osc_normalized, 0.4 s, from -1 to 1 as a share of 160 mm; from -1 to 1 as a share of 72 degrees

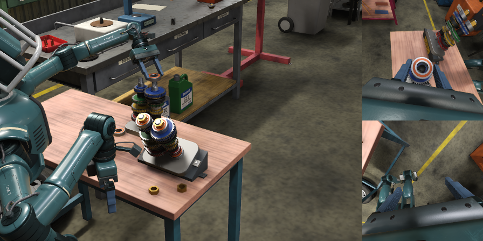R 279 -348 224, -1 0 -100, 0 -100 0, 110. L 602 328 263, 18 -70 -70, -97 -26 1, 54. Base. Camera 150 -1395 985, 27 84 -46, 95 -32 -2

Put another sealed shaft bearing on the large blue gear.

[0.000, 0.000, 0.000, 0.000, 0.000, 0.000, -1.00, -0.003, -0.020, -0.037, 0.001, -0.001, 0.002, 0.19, 0.000, 0.000, 0.000]
